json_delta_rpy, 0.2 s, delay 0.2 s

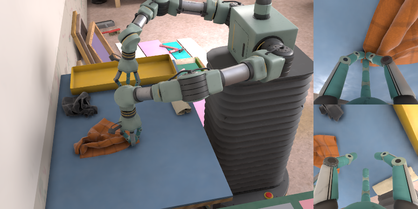R 599 -74 120, 14 0 -99, -92 -36 -13, 48, tips 0 -32 146, 28 16 147, -28 16 147. L 614 188 16, 0 1 -100, 89 -45 0, 4, tips 0 8 147, 9 -6 148, -10 -6 147. Base. Camera 619 1151 961, -10 -78 -62, -98 16 -5

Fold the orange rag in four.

{"right": {"position": {"x": -3.2, "y": -3.9, "z": -0.4}, "rotation": {"roll": -0.2, "pitch": 0.5, "yaw": 0.3}}, "left": {"position": {"x": -0.5, "y": -1.4, "z": 14.1}, "grip": 0.06}}
